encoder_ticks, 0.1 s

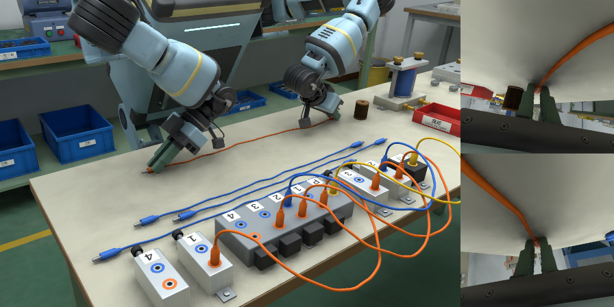R joints 138 22 -132 126 91 -101 10, 363 -274 815, -2 -76 -65, 100 -3 0, 12. L joints 138 24 -133 123 92 -101 8, 375 284 815, -8 76 -65, -99 -10 0, 12. Torso joints 340. Base. Camera 1118 -602 1274, -72 51 -47, 57 82 1
3620,2298,543,3482,3085,898,2167,12,3624,2321,536,3442,3097,899,2142,12,340,0,0,2048

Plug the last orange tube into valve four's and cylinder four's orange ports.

3646,2302,553,3495,3109,894,2160,0,3646,2328,551,3455,3122,888,2135,0,340,0,0,2048
